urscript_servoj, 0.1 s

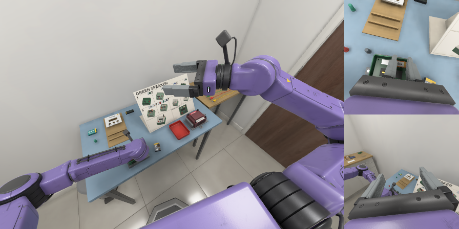R joints 163 87 51 138 106 37 -14, 419 -131 512, 59 78 -21, 81 -57 14, 94. L joints 67 30 84 110 -9 106 67, 511 73 69, 64 15 -76, 22 -98 0, 27. Torso joints 832. Base. Head -19 48. Camera 125 -26 697, 63 -22 -74, -33 -95 0
servoj([2.8486, 1.5125, 0.8944, 2.4125, 1.8452, 0.6386, -0.2400]) # right
rq_move(0) # right
servoj([1.1751, 0.5244, 1.4631, 1.9249, -0.1496, 1.8422, 1.1707]) # left
rq_move(182) # left
set_torso([0.832])
set_base([0.000, 0.000, 0.0000])
set_head([-0.3325, 0.8366])

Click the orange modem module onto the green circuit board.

servoj([1.1563, 0.5178, 1.4571, 1.9034, -0.1589, 1.8190, 1.1841]) # left
rq_move(255) # left
set_base([0.000, 0.000, 0.0002])
